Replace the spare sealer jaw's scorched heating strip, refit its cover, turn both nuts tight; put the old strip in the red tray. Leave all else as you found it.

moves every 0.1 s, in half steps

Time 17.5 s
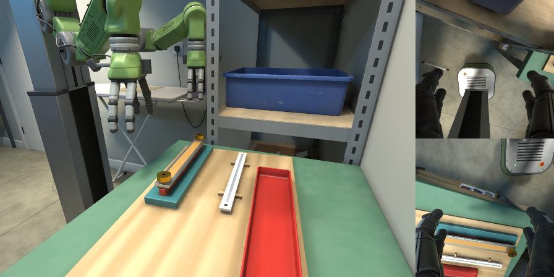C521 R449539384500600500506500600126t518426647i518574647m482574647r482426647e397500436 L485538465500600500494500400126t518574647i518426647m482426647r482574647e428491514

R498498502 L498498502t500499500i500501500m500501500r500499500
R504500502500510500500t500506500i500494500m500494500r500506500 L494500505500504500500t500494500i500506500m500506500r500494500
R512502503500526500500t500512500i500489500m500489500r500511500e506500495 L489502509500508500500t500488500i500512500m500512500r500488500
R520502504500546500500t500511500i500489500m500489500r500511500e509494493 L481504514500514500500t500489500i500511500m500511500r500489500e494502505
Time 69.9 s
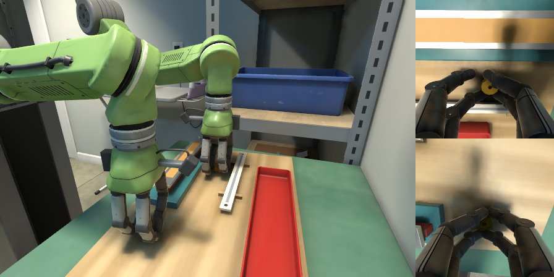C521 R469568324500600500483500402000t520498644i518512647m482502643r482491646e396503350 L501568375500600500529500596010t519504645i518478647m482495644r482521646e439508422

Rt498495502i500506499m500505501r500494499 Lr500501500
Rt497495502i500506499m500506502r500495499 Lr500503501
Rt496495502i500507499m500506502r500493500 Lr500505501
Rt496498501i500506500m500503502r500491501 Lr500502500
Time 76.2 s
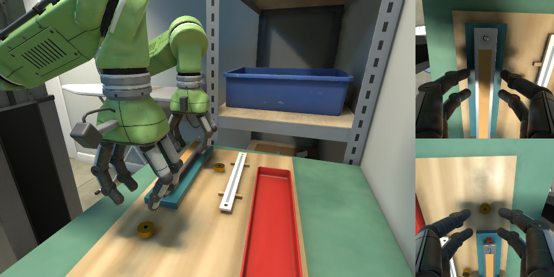C521 R469551324500600500404500528041t518472646i518529647m482528646r482472647e397504349 L484559385500600500596500473046t518531647i518469647m482469647r482531647e425510433

L498508502
hold
hold
hold
Lt500494500i500506500m500506500r500494500
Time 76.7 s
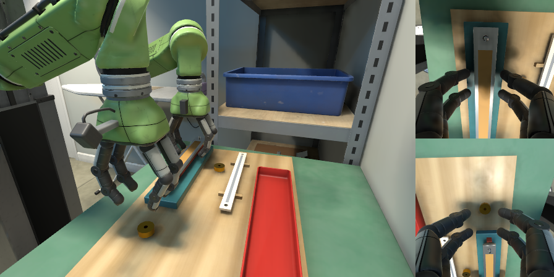C521 R469551324500600500404500528041t518472646i518529647m482528646r482472647e397504349 L484560386500600500596500473046t518531647i518469647m482469647r482531647e424510433

Lt500488500i500512500m500512500r500488500
Lt500491500i500509500m500509500r500491500
Lt500487496i500519494m500519494r500481494
Lt500472487i500539479m500539479r500461479
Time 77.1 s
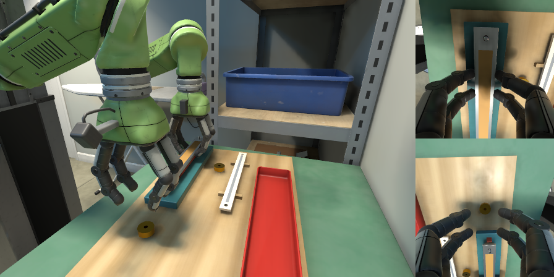C521 R469551324500600500404500528041t518472646i518529647m482528646r482472647e397504349 L484560386500600500596500473027t518521646i518478647m482479647r482521646e424510433

Lt500459474i500554458m500554458r500447459
Lt500458471i500555454m500555454r500445455
L498492502i500555455m500555455
L498488502
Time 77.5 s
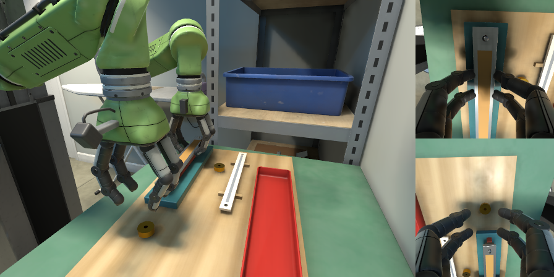C521 R469551324500600500404500528041t518472646i518529647m482528646r482472647e397504349 L484559386500600500596500473024t518519645i518479646m482479646r482520645e424510433

L498484502i500556454m500556454
L498480500t500460473
L498478500498498500500
L496476504
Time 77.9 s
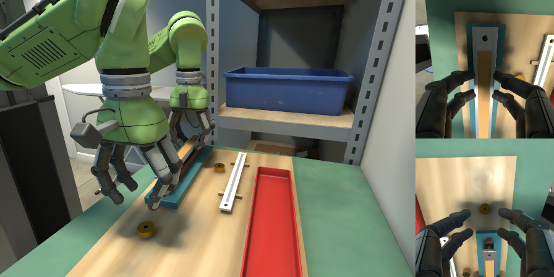C521 R469551324500600500404500528041t518472646i518529647m482528646r482472647e397504349 L484555386500600500596500473024t518519645i518479646m482479646r482519645e425509433

L493472507
R501498508 L479476514
R506500522 L459486528
R512500537 L444494540
